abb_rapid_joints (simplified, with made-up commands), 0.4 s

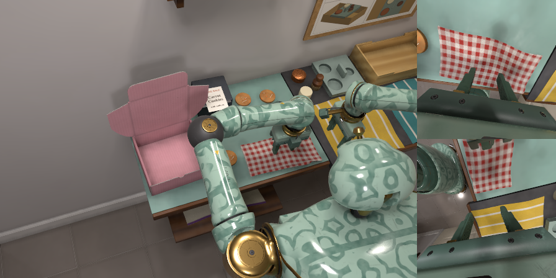R joints 109 47 -86 123 135 -115 20, 439 -179 103, 0 1 -100, 100 7 0, 60. L joints 112 9 -99 98 126 -98 119, 460 -20 50, 0 1 -100, 2 -100 -1, 48. Torso joints 208. Base. Camera -79 427 1145, 49 -17 -86, -24 -97 5
T_ROB_R: MoveAbsJ [108.6,47.4,-85.6,123.0,134.8,-115.3,20.1], v10, fine, tool0;
T_ROB_R: g_MoveTo 60.2;
T_ROB_L: MoveAbsJ [111.5,9.2,-99.1,98.1,125.8,-97.8,118.6], v10, fine, tool0;
T_ROB_L: g_MoveTo 48.3;
Set_torso [208.2];
Set_base [0.0,0.0,0.0];

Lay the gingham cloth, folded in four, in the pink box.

T_ROB_L: MoveAbsJ [109.5,9.0,-100.1,97.6,123.1,-96.4,118.4], v50, fine, tool0;
Set_base [0.1,0.1,0.0];
